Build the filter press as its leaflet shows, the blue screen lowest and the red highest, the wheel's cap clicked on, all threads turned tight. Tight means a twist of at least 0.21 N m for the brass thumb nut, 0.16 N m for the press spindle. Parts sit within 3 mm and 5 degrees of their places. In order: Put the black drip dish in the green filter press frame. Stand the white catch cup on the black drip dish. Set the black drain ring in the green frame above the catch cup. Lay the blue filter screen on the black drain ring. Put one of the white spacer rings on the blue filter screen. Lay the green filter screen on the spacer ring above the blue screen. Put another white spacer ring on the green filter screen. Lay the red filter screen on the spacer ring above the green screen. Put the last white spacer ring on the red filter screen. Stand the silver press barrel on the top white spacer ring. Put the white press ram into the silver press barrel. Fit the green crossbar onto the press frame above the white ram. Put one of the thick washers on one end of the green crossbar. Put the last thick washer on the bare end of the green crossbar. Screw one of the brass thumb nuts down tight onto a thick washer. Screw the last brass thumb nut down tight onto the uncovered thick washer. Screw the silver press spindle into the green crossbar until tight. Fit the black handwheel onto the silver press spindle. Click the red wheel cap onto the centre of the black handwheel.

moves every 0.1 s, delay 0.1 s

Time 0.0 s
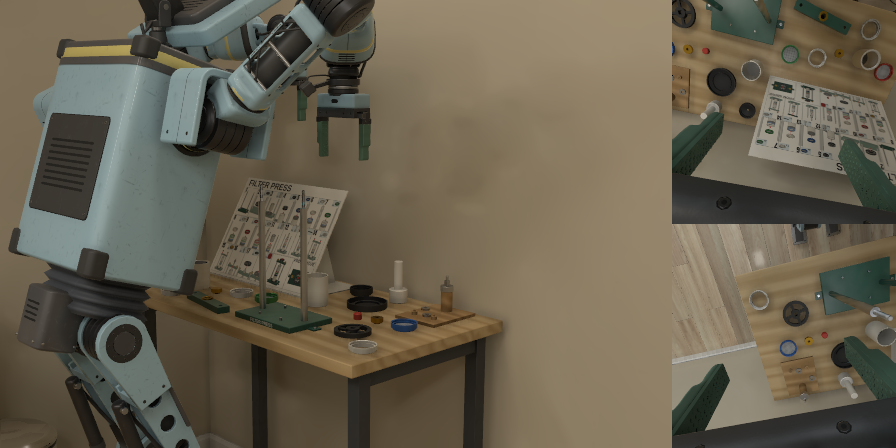C509 R506543722500600500431500572110e504468647 L469528818500600500431500572110e396490836

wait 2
R503500499
R506500498501498499500
R511500497503497498500e498503492
R515500495503496497500e497504489
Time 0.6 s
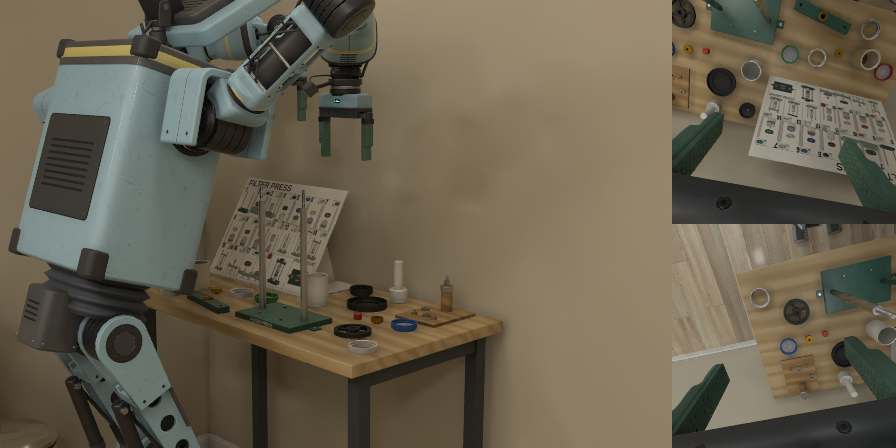C509 R508543721501600501430500571110e504469647 L469528818500600500431500572110e396490836

R518499493503495496500e497506487
R522500492504494496500e498509484
R526501490505493495500e497510482
R528502488504492494500e498513481
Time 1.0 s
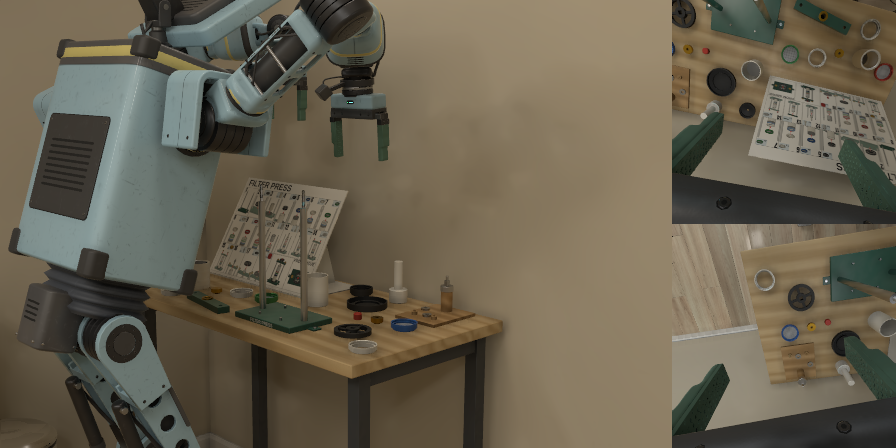C509 R516543719506600508424500565110e503472641 L469528818500600500431500572110e396490836

R530503486504491493500e497516480
R532505484504489492500e497518479
R532507483503488491500e497520478
R532509483503487491500e498523479
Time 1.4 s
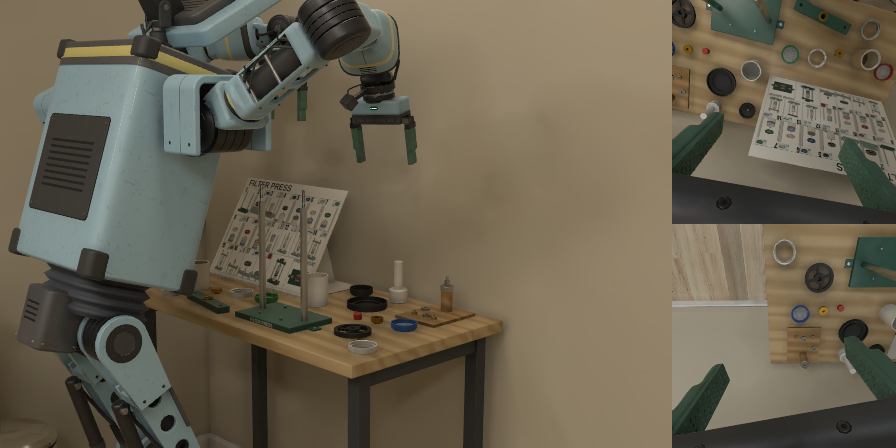C509 R530545713514598516415504553110e502479632 L469528818500600500431500572110e396490836

R533514482502485490500e500527480
R532516483501484490500e500528481
R530519485500482489500e501530484
R528524487498481489500e503533486
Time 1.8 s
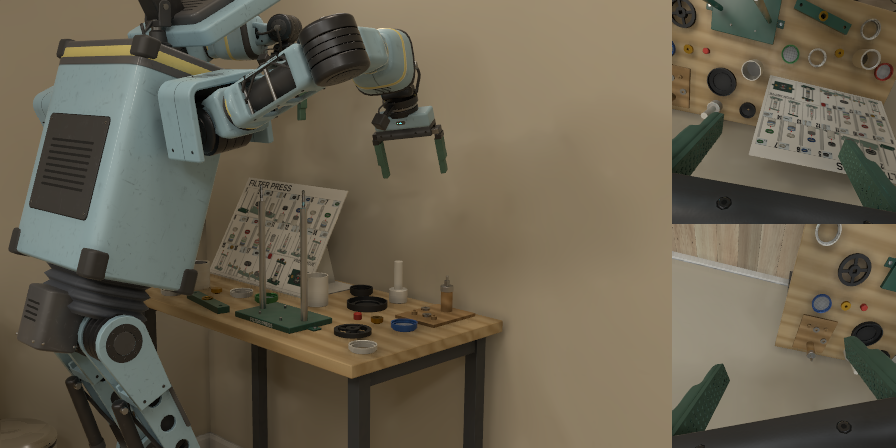C509 R544551706523595523407515532110e502490623 L469528818500600500431500572110e396489836

R527526491497479488500e505534489
R524529495496478488500e507537493
R521531500495476488500e507537495
R519532506494474488500e509535500
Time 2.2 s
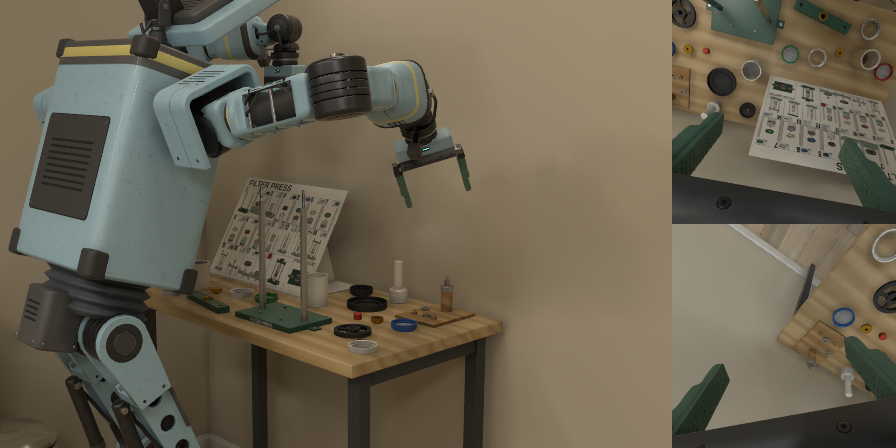C509 R554563704530591529405531500110e505505618 L469528818500600500431500572110e396489836

R517531511493473487500e511533505
R513532517492472486500e513533508
R511531522491471485500e514532512
R508529526490470484500e514527514
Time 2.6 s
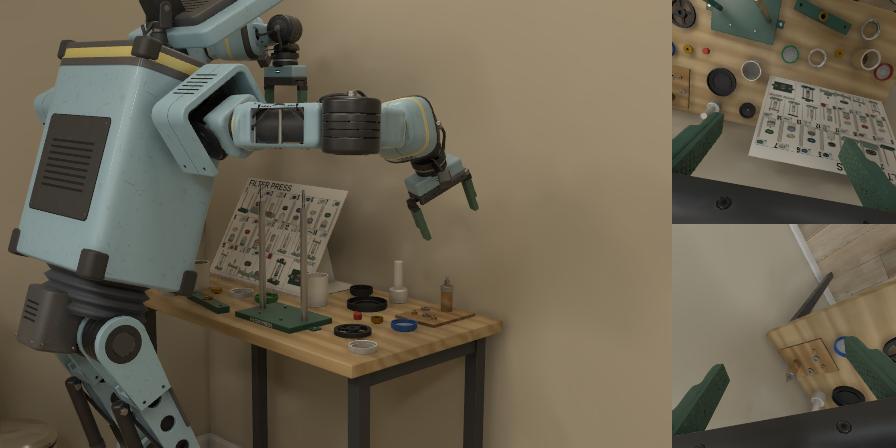C509 R561577710535588533422547459110e509520620 L469528818500600500431500572110e396490836

R506525530489470484500e515523518
R504524535488468483500e517524523
R502522537488468483500e516520523
R501517535489470482500e514515523
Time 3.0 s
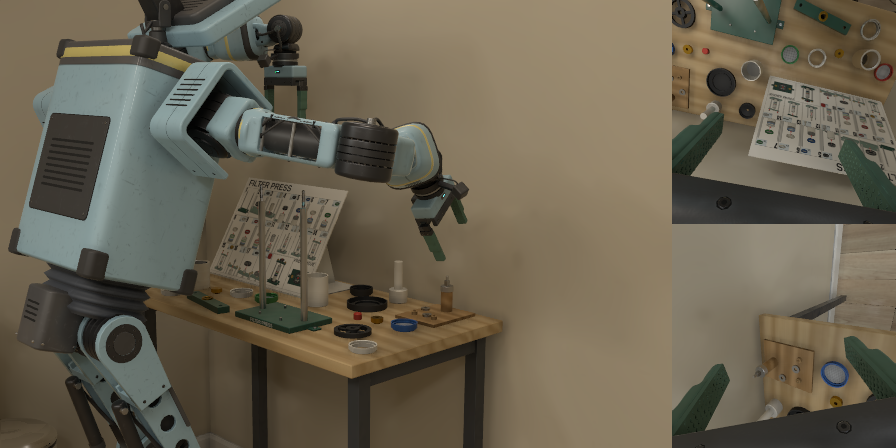C509 R562588724540584538462552424110e516531629 L469528818500600500431500572110e396490836

R499513536489471482500e514511524
R498511535488472482500e513508524
R498509534488473482500e512507523
R497506532489474483500e511504522
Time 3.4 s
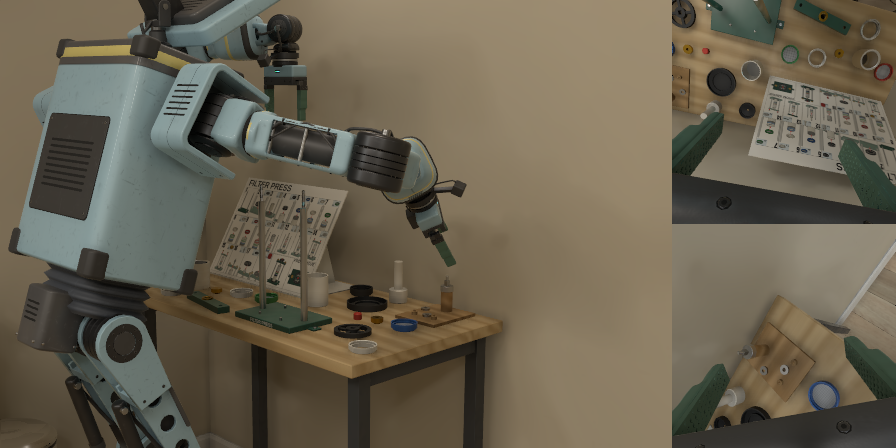C509 R561593739545579543513542410110e521536639 L469528818500600500431500572110e396489836

R496504529489477484500e510502521
R497501527490479484500e509499520
R496501524491481486500e508499518
R497501520492484487500e506499515
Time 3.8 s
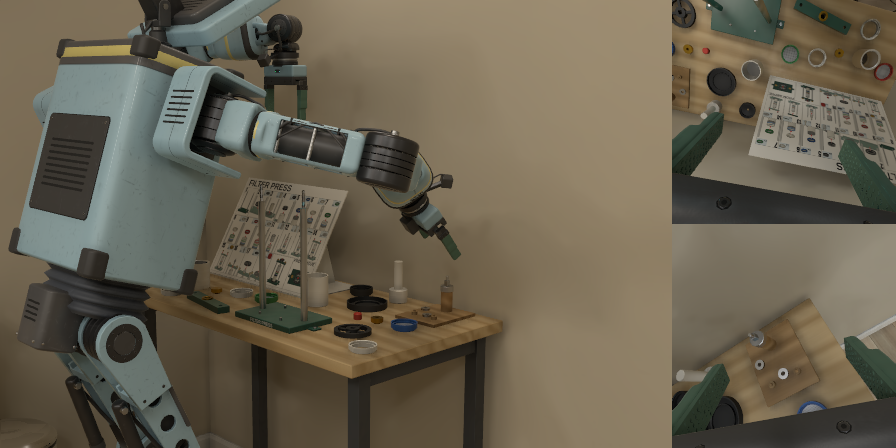C509 R559595752548574548552520417110e525537649 L469528818500600500431500572110e396489836

R497500517494486489500e505498513
R498498514495489491500e504497511
R498501510496492493500e503499508
R499499507497494495500
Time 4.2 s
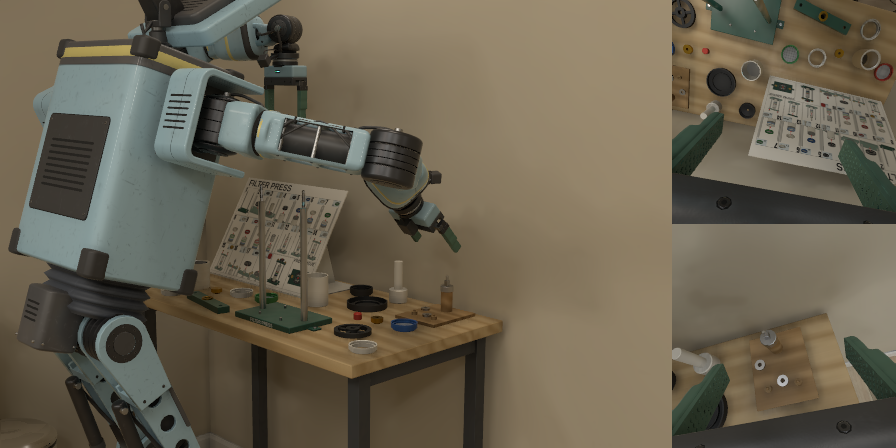C509 R558595758550570551569504427110e527537655 L469528818500600500431500572110e396490836

R499500504
R500500502500499499500
R500500500
R500500499500500500500
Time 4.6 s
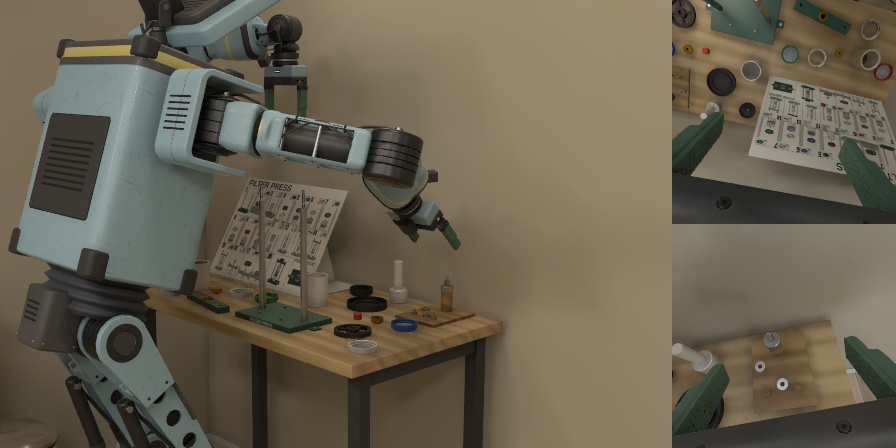C509 R558595760550569552572500431110e528537656 L469528818500600500431500572110e396490836

hold
R500500500 B499499502
B494496512
B485489529
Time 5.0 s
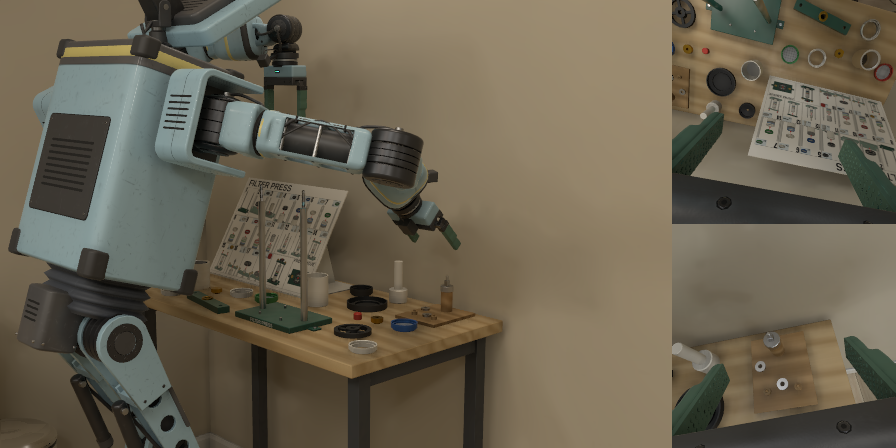C509 R557595760550569552572500431110e528536656 L469528818500600500430500572110e396490836

B475482546
B469478556
B468477559
B471478555
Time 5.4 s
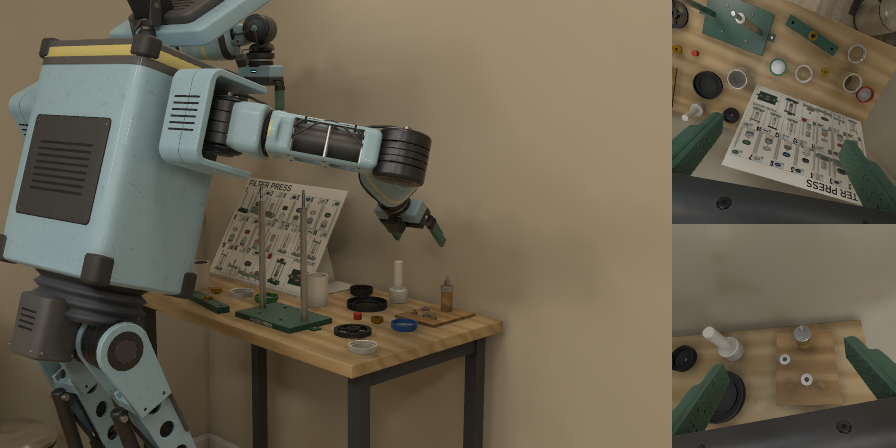C509 R547594769542569558581500441110e532537661 L451528813500600500421500561110e380490824

B477483543
B487490525
hold
hold
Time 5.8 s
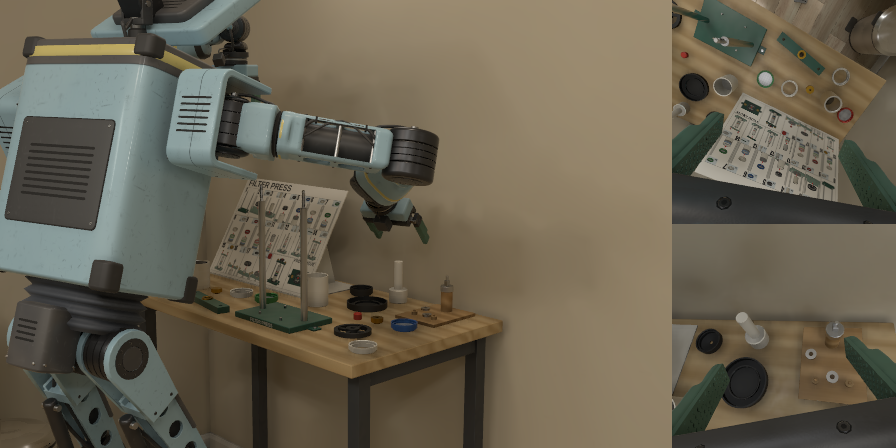C509 R539594774536569563587500451110e536537667 L439528807500600500415500552110e364490808

hold
hold
hold
hold
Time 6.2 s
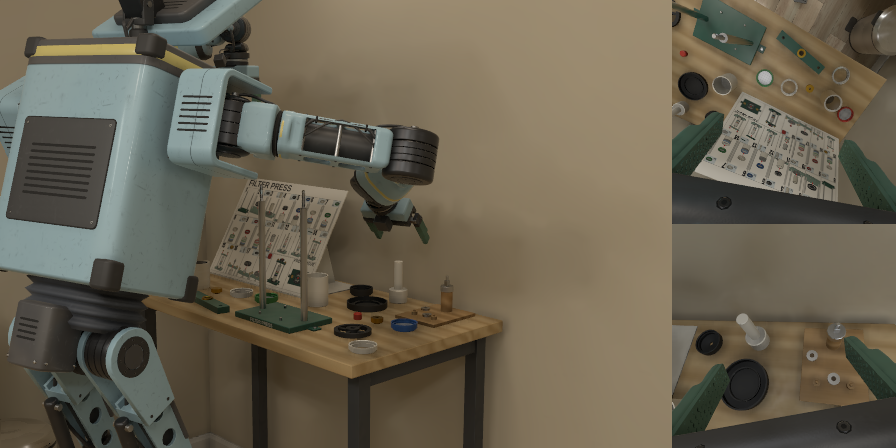C509 R539595775536569563587500450110e536537667 L439528809500600500415500552110e364490809

hold
hold
R492511509500497500500
R484523517500494500500
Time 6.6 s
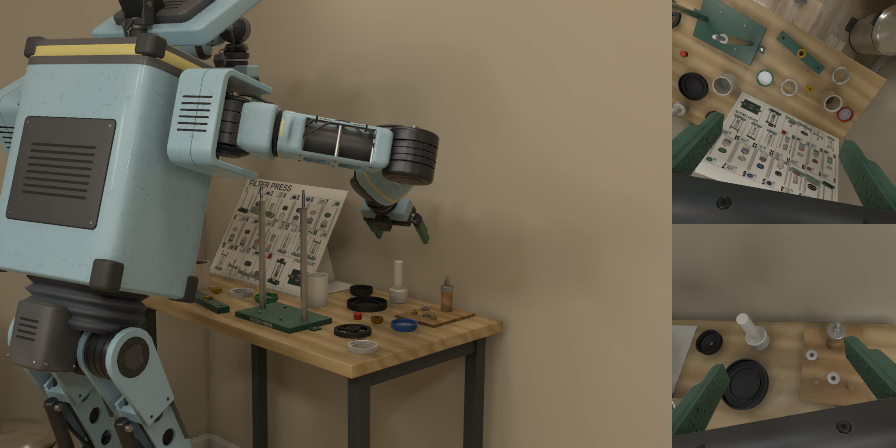C509 R539595775536569563587500451110e536537667 L439528809500600500415500552110e364490808

R478532523499492500500
R477534526500491499500
R475536527500490500500
R475536526500490500500
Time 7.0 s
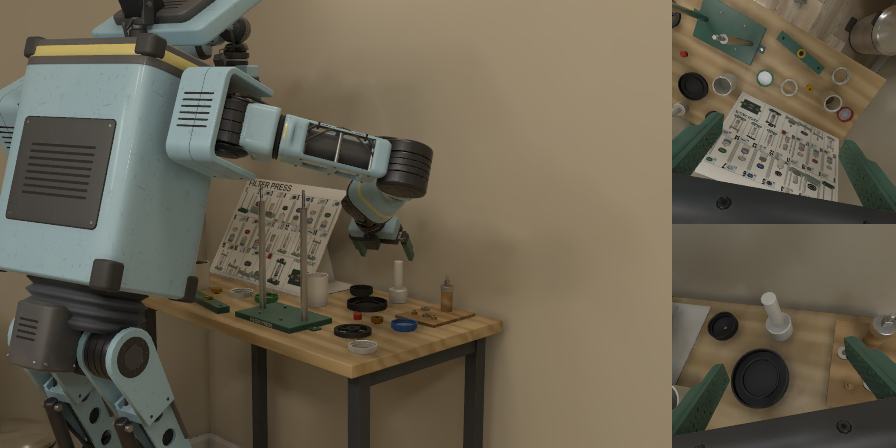C509 R529609785528569566593499462110e535543676 L439528809500600500415500552110e364490808

R478534524500491500500
R481534520500492500500
R488531513500495500500
R494527506
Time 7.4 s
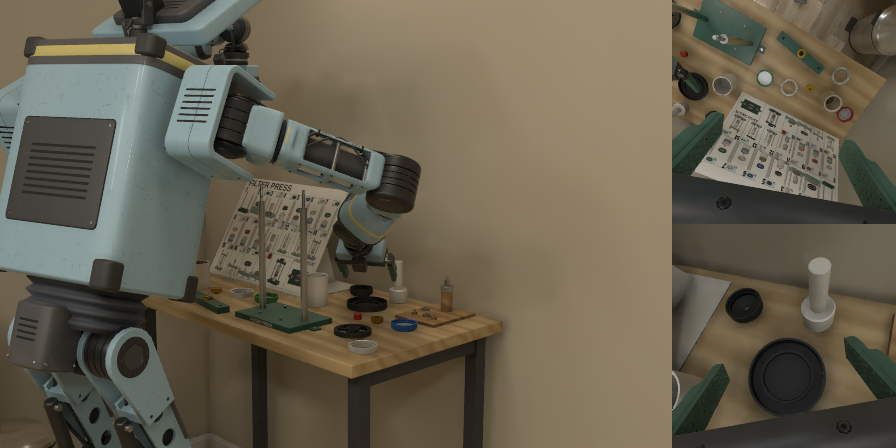C509 R520624794519570569597499475110e530552687 L439528809500600500415500552110e364489808

R498516501
R499505500
hold
hold
R500509500500499500500
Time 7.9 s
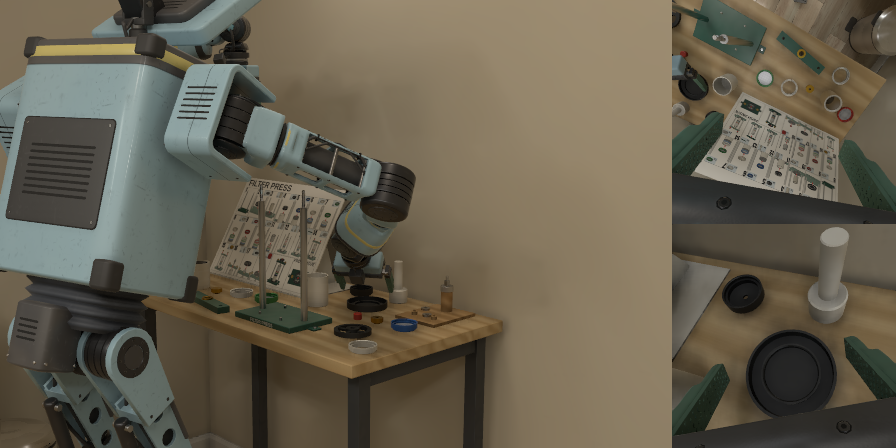C509 R519629795518570569597499475110e527556690 L439528809500600500415500552110e364489808

R500518500
R500522500
R500518501
R500513501
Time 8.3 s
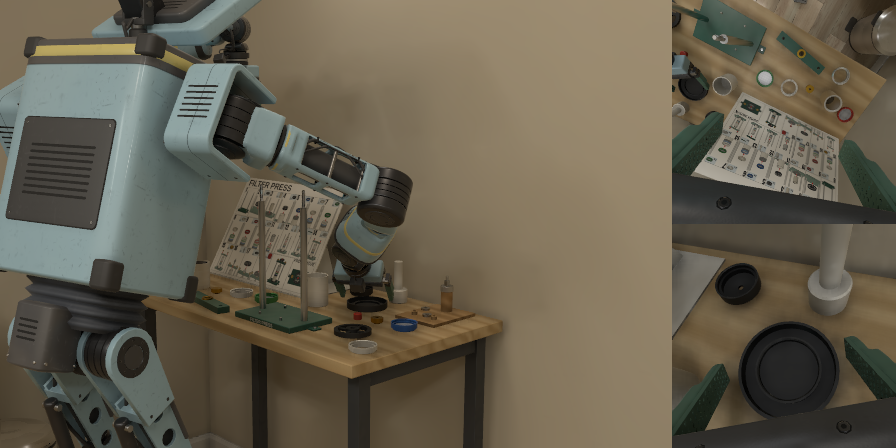C509 R519635795518570569597499476110e525559691 L439528809500600500415500552110e364490808

R500509500
hold
hold
hold
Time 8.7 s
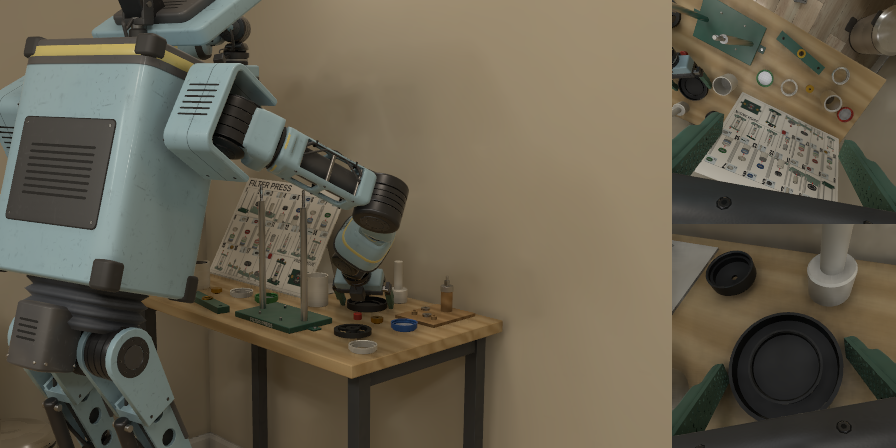C509 R519640795518570569597499476110e524562692 L439528809500600500415500552110e364490808

R500500500500500500460
R500500500500500500460
R500500500500500500460
R500500500500500500490
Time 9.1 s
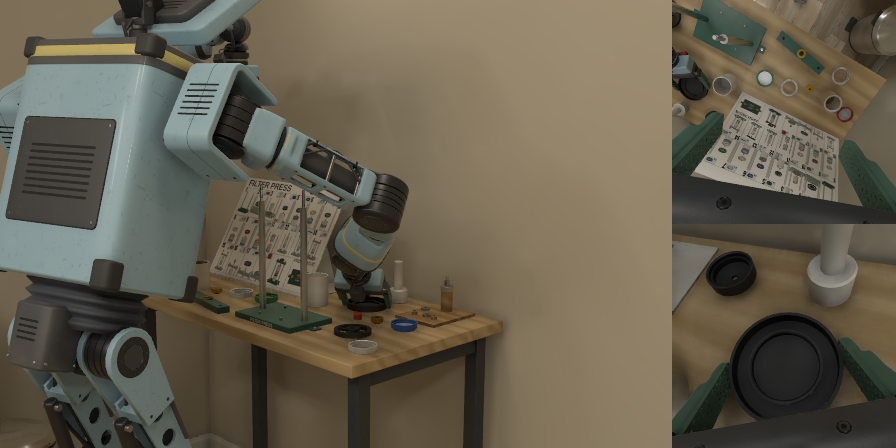C509 R519639795518570569597499476099e524562692 L439528809500600500415500552110e364490808

R500495498500500500490
R499484495500500500490
R496479486
R492482473
R489489461500499500500
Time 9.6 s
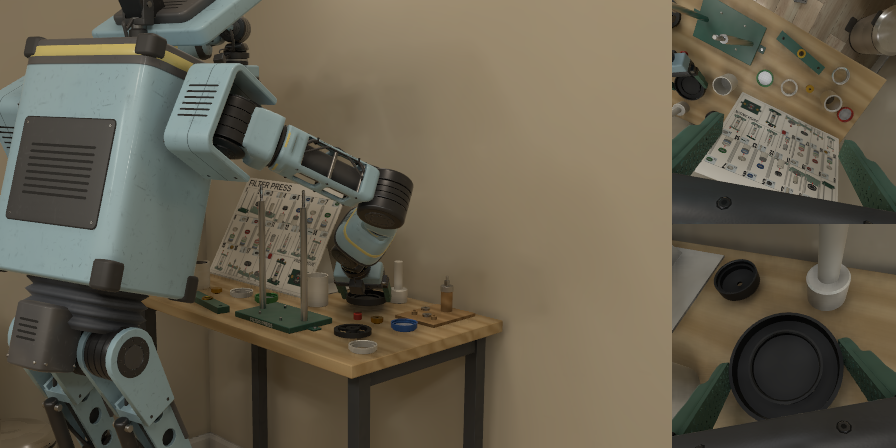C509 R518634792518570569597499476099e527559688 L439528809500600500415500552110e364489808

R486494453
R484498449
R483500449
R482499450500502500500
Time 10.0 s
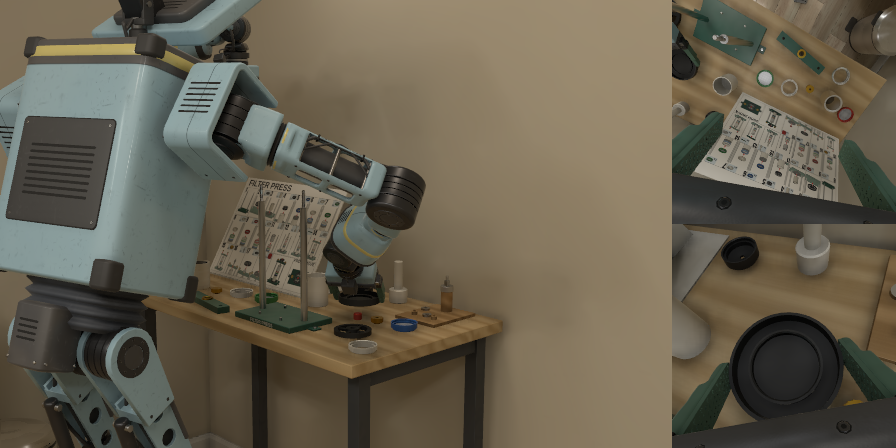C509 R513631773517570570597499477099e530556671 L439528809500600500415500552110e364490808

R480499450500503500500
R477499451500504500500
R474498453500506500500
R469498459500508500500
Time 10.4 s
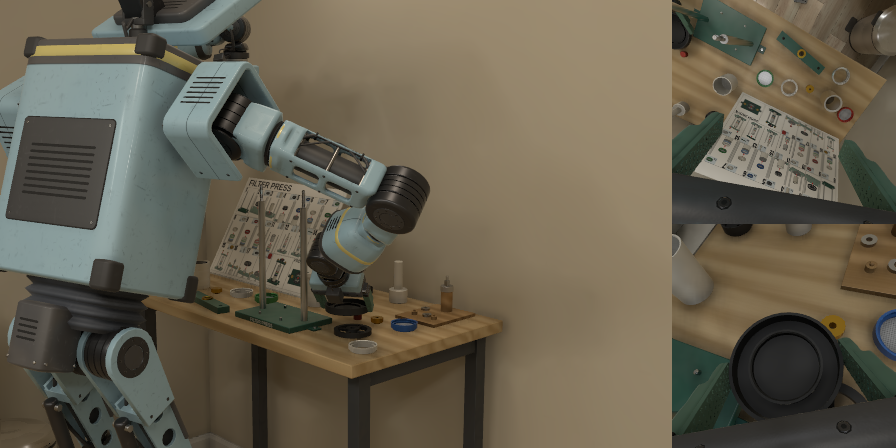C509 R505630751520570569596500473099e530555654 L439528809500600500415500552110e364490808

R463499466500509500500
R456499476500510500500e489525505
R451499487500512500500e484538518
R451500499500513500500e476549530
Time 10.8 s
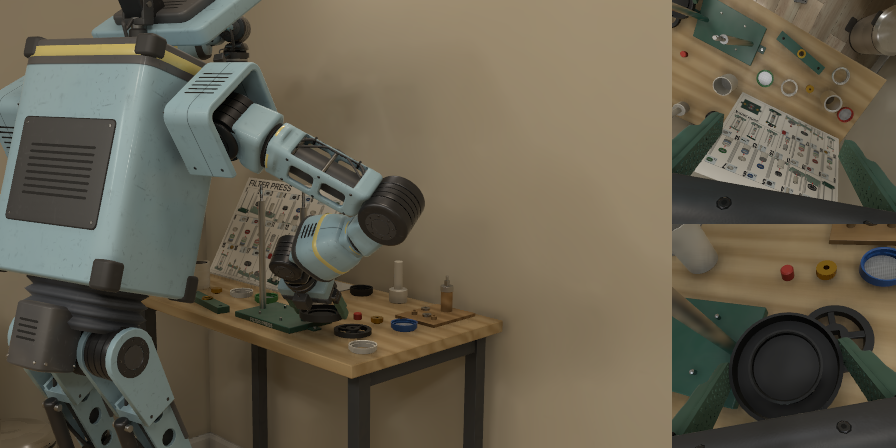C509 R490629735529569566592500460099e527560649 L439528809500600500415500552110e364490808

R453500511500514500500
R458499524500514500500
R464499535500513500500
R473500541500512500500
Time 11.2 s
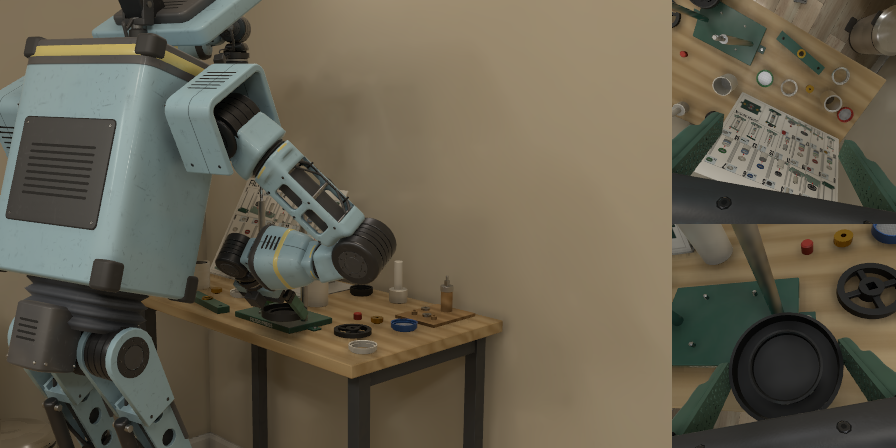C509 R470628738541569559582501442099e513582664 L439528809500600500415500552110e364490808

R483502542500511500500
R495504537500508500500
R506505530500504500500
R509504520
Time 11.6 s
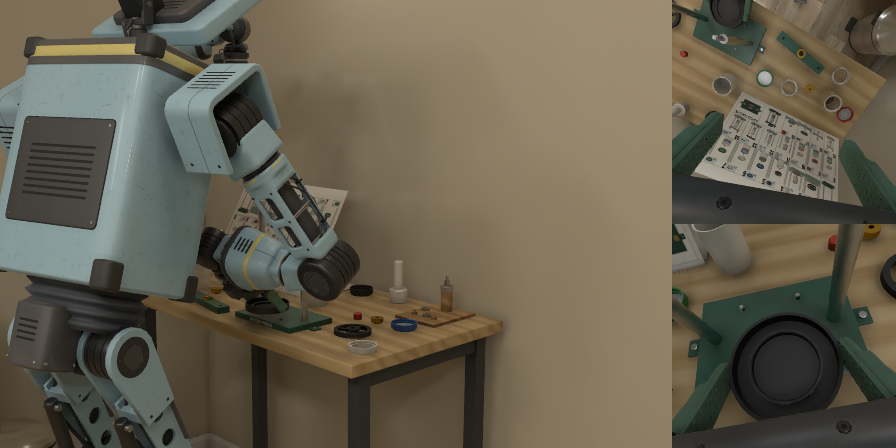C509 R462629755551569552571501430099e498592682 L439528809500600500415500552110e364490808

R505502509500500501500
hold
hold
hold
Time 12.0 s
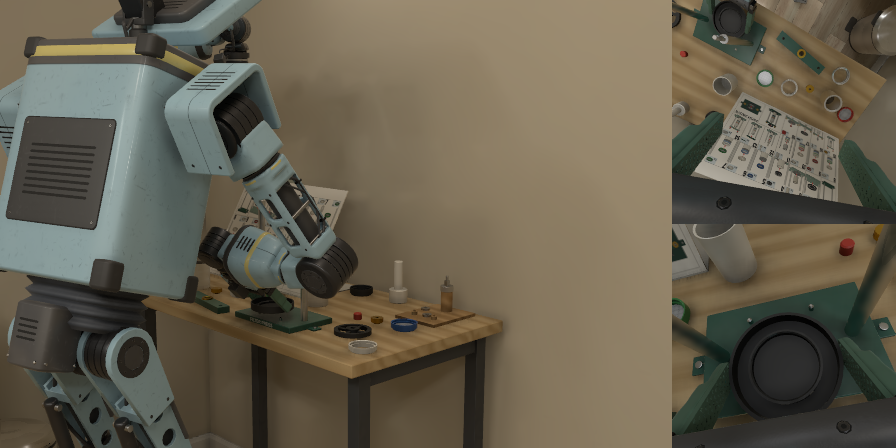C509 R464630760551569551570501429099e498592685 L439528809500600500415500552110e364490808

R506500505
R511501509
R513502510
R510503508
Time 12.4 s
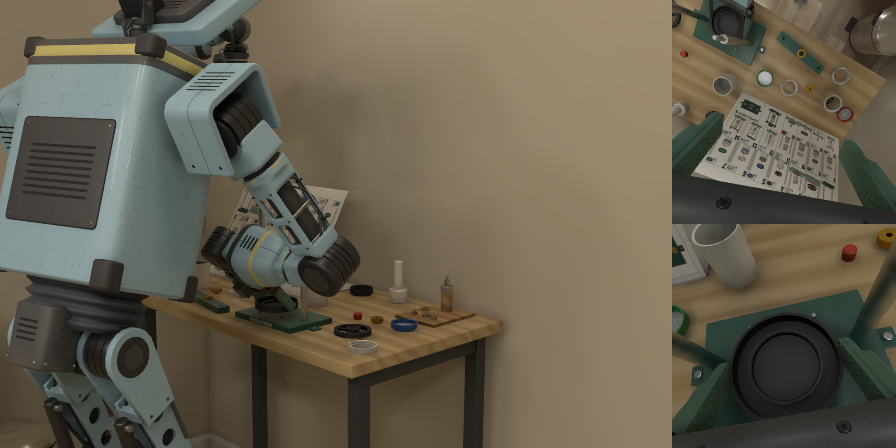C509 R467630763551569551570501429099e499591685 L439528809500600500415500552110e364490808

R507504506
R504505503
R502505501
R500504501
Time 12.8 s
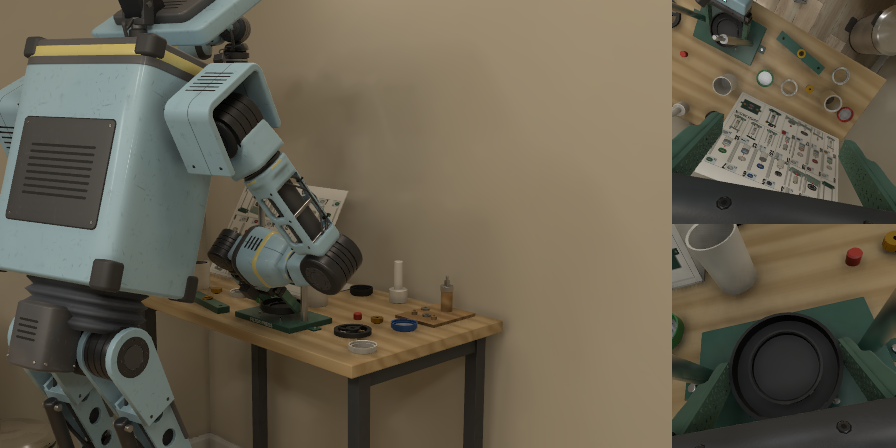C509 R470632765551569551570501429099e500590686 L439528809500600500415500552110e364490808

R500505501
R500505500
R500505499
R500505500
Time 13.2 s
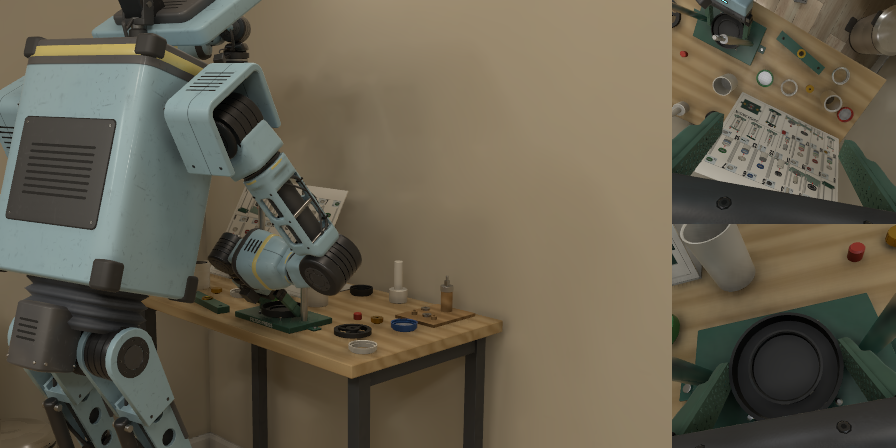C509 R470634765551569551570501429099e500591685 L439528809500600500415500552110e364490808

hold
R499502500
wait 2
R500502500500500500510
R500502500500500500507
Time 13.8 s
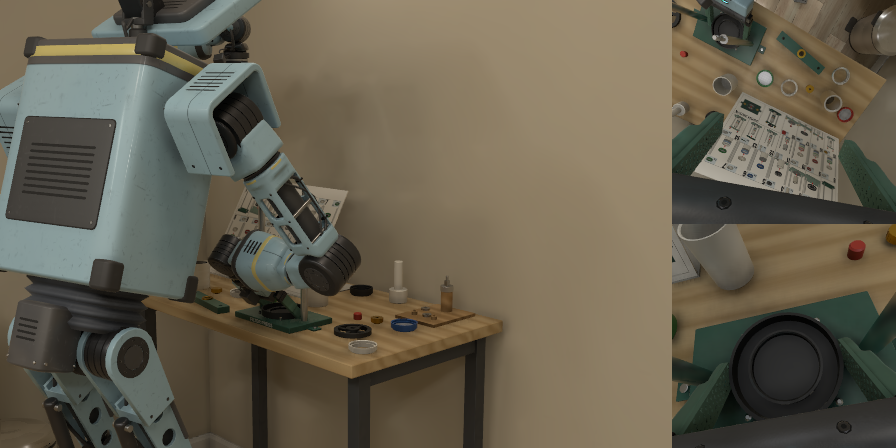C509 R470635765551569551570500429099e499591685 L439528809500600500415500552110e364490808

R500501500
hold
R495496496 L504507499500495500500
R487488489 L511520498499486501500
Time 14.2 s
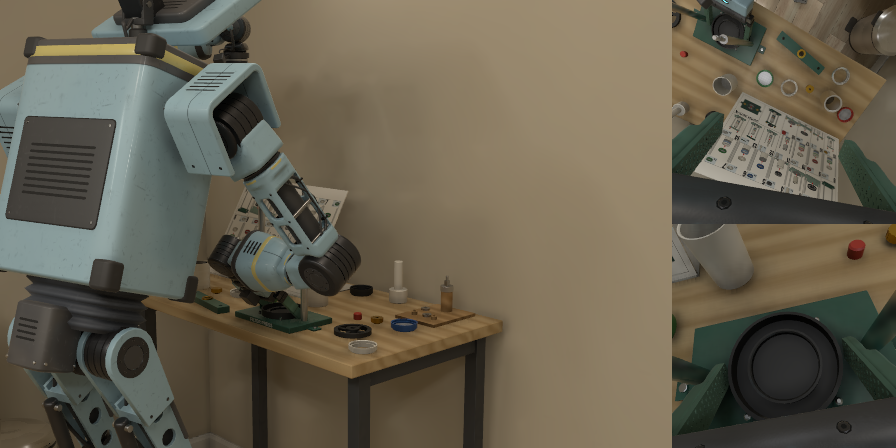C509 R470635765551569551570500429106e499591685 L439528809500600500415500552110e364490808

R486482483500499500500 L517532496498479501500
R492481480500497500500 L521538495498475501500
R505482476500493500500e522488482 L522540495497473500500
R519482472500489500500e537476469 L523541494496472500500
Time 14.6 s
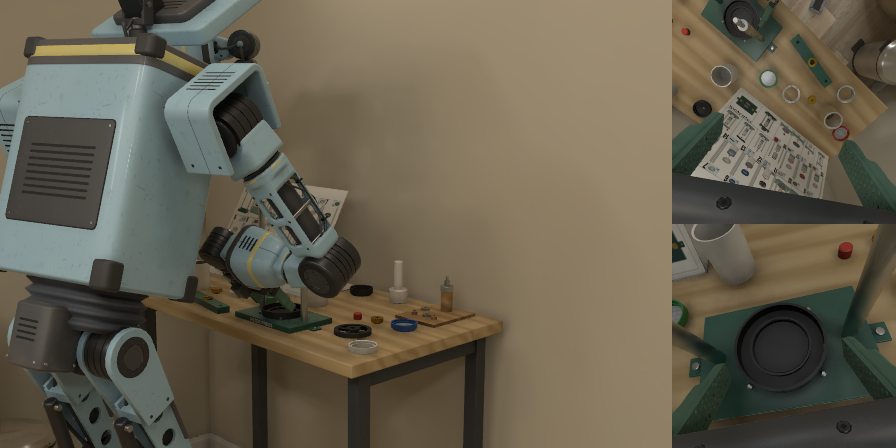C509 R465629759550569552572501431106e500591683 L446540807499600498404500527110e370494809

R531482470501485500500 L523541494496473500492
R537483471501483500500 L523540494495473500500
R539483472500483500492 L523540494494473499492
R539481475500483500500 L523539494493473498500e513521498
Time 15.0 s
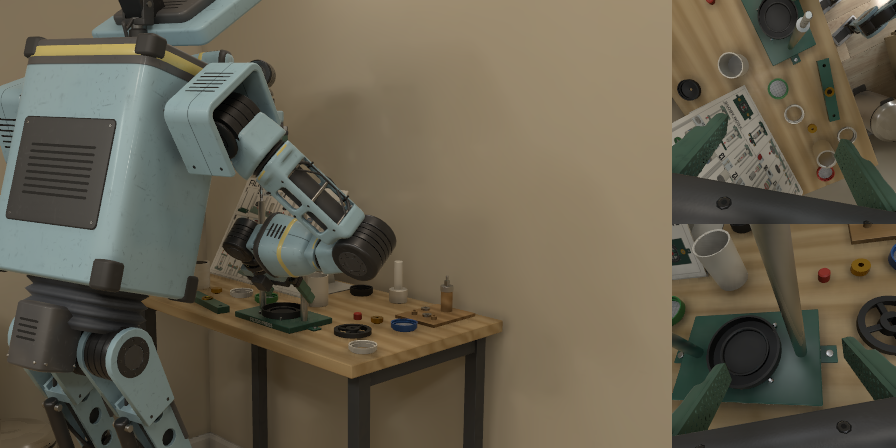C509 R477621747538569562585501447106e518577666 L456558805501600491401500486102e378503809

R541478482500486500494 L522538494492474497495e511521499
R543477491500491500500 L523538494492474496500
R544477503500496500496 L523539495492474495495
R545475515500501499500 L524536496492474493500
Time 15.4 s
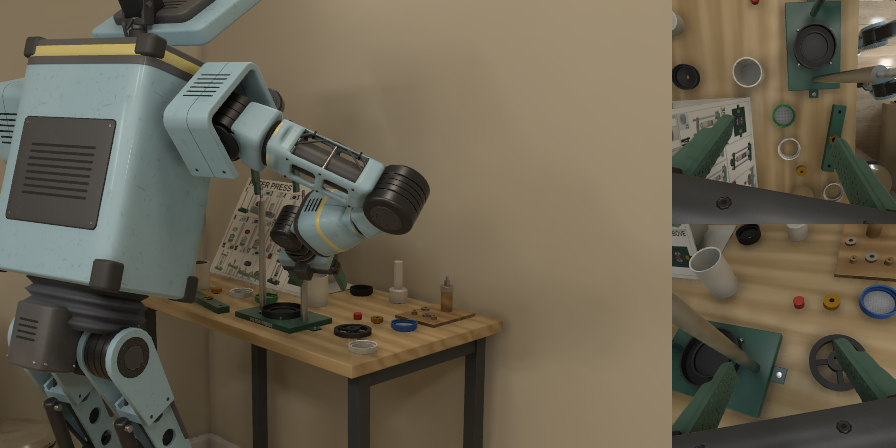C509 R495613739525569568594501465093e530551646 L466575803510598482414500448092e384513808

R545476522500505500495 L524536496491474492495
R543476526500507500500 L524536496492475491500
R541476529501508500496 L524535496493476489500
R539477532501508499500 L524534496493476488500
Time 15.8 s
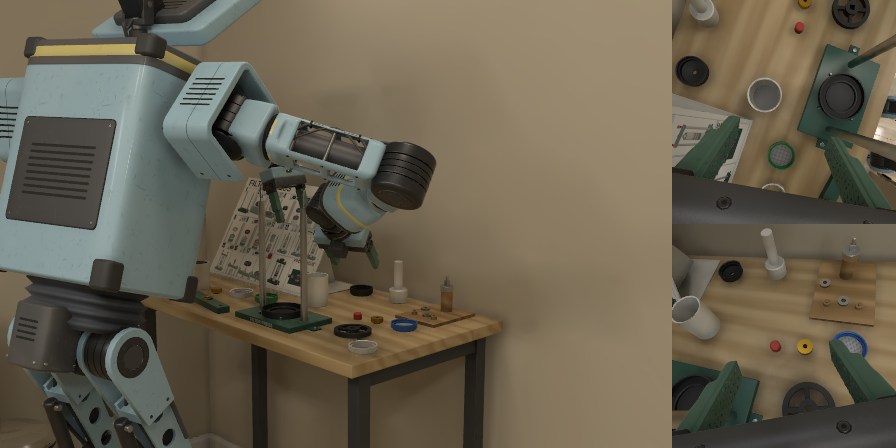C509 R514603749529569566592500460084e532543646 L476590802529593478440500420082e385524808

R538478534500509499500e507499528 L523536498494475487500
R537479536500509500500 L524538499495475486500
R533480534500509500500 L520537499496480488497
R527484528500507500500 L514536498498486491497
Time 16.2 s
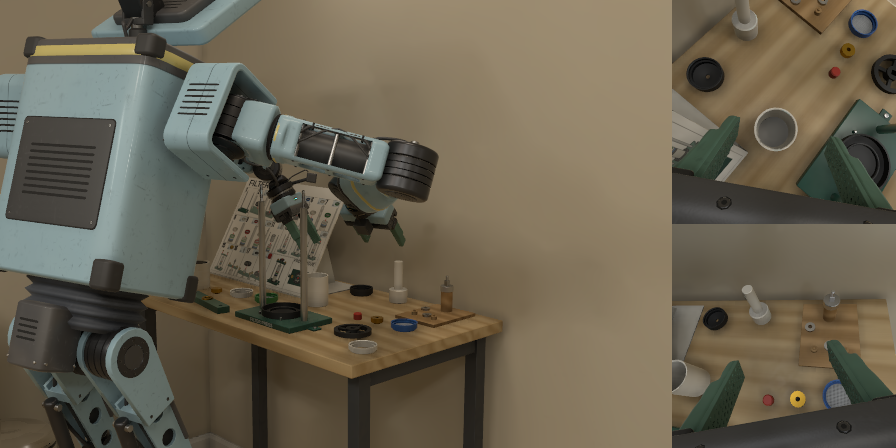C509 R530593764537568563586500449080e535542657 L486606801552584486473500404082e385535807

R519487520500505499500 L508525499499492494500e506512494
R509494509 L503512500
hold
hold
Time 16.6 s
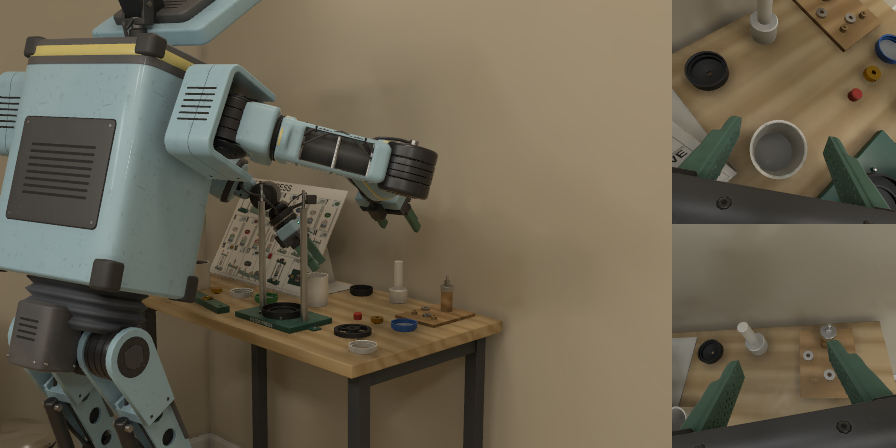C509 R538588773542568559582499442080e535543666 L490617801561579491486500401079e387541805

hold
hold
hold
L499510501
L499520501
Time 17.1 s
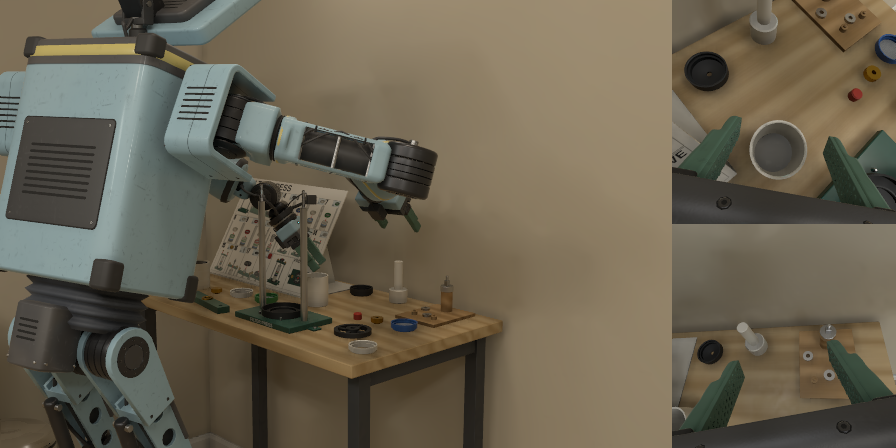C509 R538588773543568559582499442080e535543666 L490617800561579491486500401079e387541805

L499524500
L500519501
L500514500
L500509500
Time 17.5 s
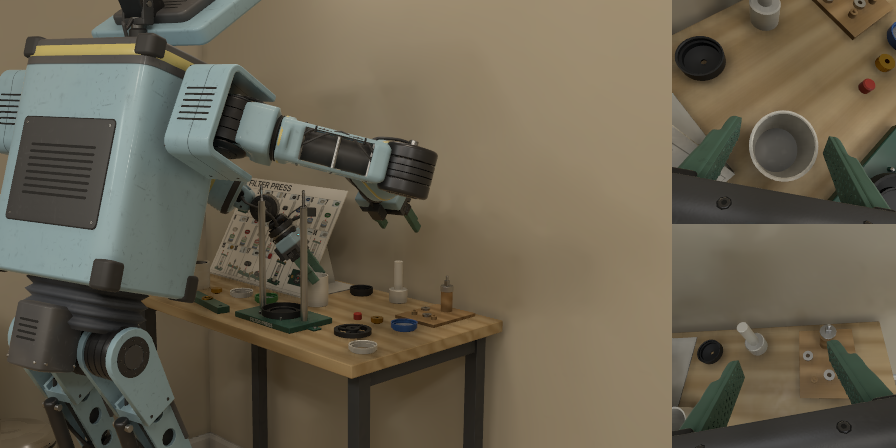C509 R538588773543568559582499442080e535543666 L490626801561579491486500401079e388547802

L500505500
hold
hold
L500500500501500501460
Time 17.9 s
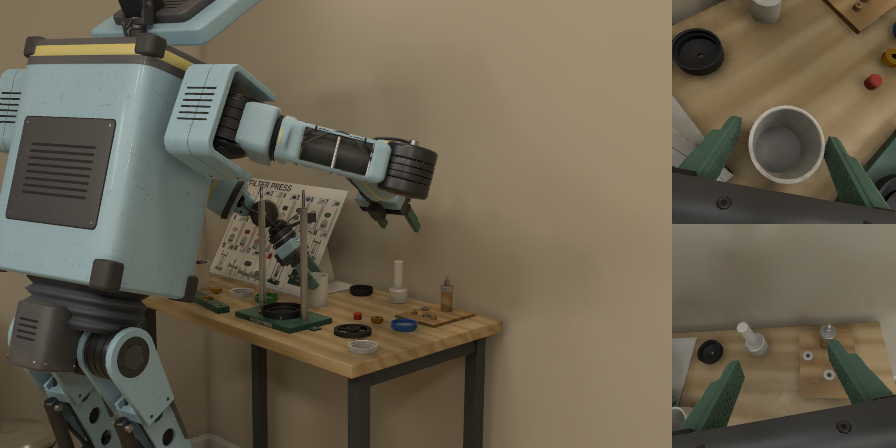C509 R538588773543568559582499442080e535543666 L490628801561579491486500401079e388549801

L500500500501500501460
L501500500500500500460
L500500500500500500460
L499498500500499500490
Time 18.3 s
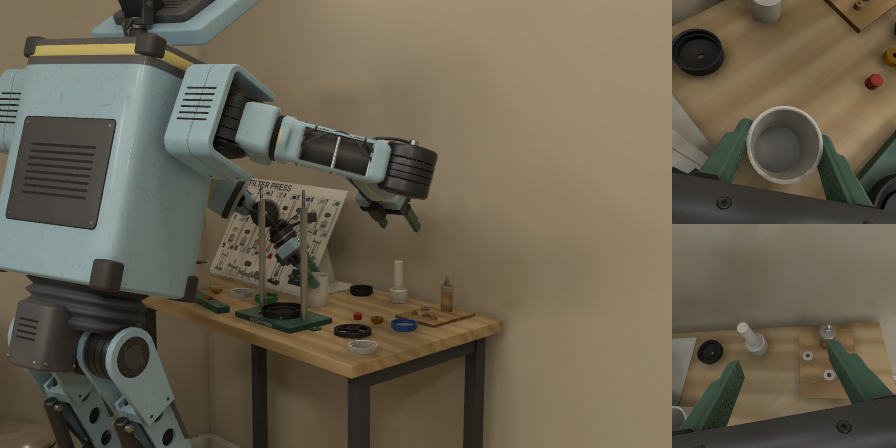C509 R538588773543568559582499442080e535543666 L490628801561579492486501401059e389549801

L496488500500499500490
L491477500500499500490
L478474500500497500500
L464478500499494500500
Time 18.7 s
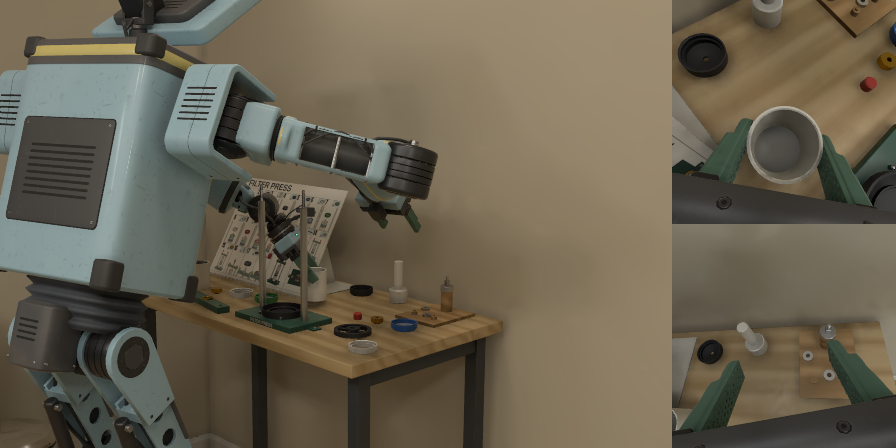C509 R538588773543568559582499442080e535543666 L488623801561579493487501401059e387544804

L453484499499491500500
L448489496499489500500
L446491492499487500500
L447493488500485500500
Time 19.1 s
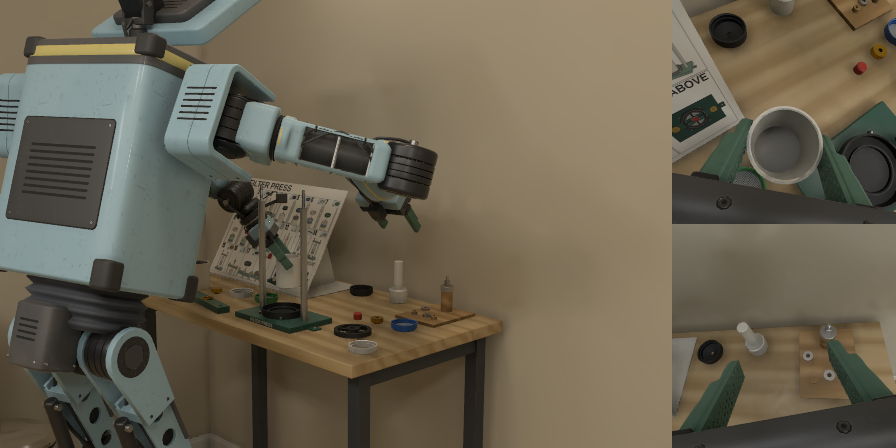C509 R538588773543568560582499442080e535543666 L470616799561579500500500400059e370536813

L452495482500483500500
L459496475500483500500e471523499
L470498467500483501500e491523495
L482499460500483501500e510527490
